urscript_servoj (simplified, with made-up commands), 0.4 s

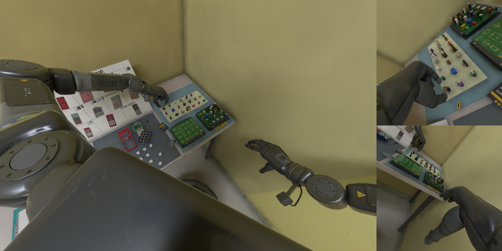R joints -67 131 17 134 -42 -33 127, 330 -147 905, 19 23 -95, 63 72 30, 96, tips 15 -12 123, 21 106 124, 4 106 125, -13 107 122, -28 104 102. L joints 83 75 -114 94 99 -23 -19, 448 394 858, 0 0 -100, -87 50 0, 15, tips 15 -26 125, 15 -68 125, 6 -44 75, -10 -40 66, -22 -39 60. Torso joints 348. Base. Head 26 57. Camera 58 31 1426, 48 23 -85, 44 -90 0
right: servoj([-1.1663, 2.2835, 0.2914, 2.3318, -0.7381, -0.5737, 2.2147])
right: rq_move(0)
right: set_thumb([0.015, -0.012, 0.123])
right: set_index([0.021, 0.106, 0.124])
right: set_middle([0.004, 0.106, 0.125])
right: set_ring([-0.013, 0.107, 0.122])
right: set_little([-0.028, 0.104, 0.102])
left: servoj([1.4561, 1.3045, -1.9843, 1.6453, 1.7251, -0.4097, -0.3394])
left: rq_move(215)
left: set_thumb([0.015, -0.026, 0.125])
left: set_index([0.015, -0.068, 0.125])
left: set_middle([0.006, -0.044, 0.075])
left: set_ring([-0.010, -0.040, 0.066])
left: set_little([-0.022, -0.039, 0.060])
set_torso([0.348])
set_base([0.000, 0.000, 0.0000])
set_head([0.4502, 0.9991])

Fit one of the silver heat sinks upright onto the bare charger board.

left: servoj([1.4037, 1.2740, -1.9806, 1.6058, 1.7543, -0.3657, -0.3749])
left: rq_move(250)
left: set_thumb([0.015, -0.036, 0.125])
left: set_index([0.015, -0.061, 0.125])
left: set_middle([0.006, -0.043, 0.075])
left: set_little([-0.021, -0.039, 0.060])
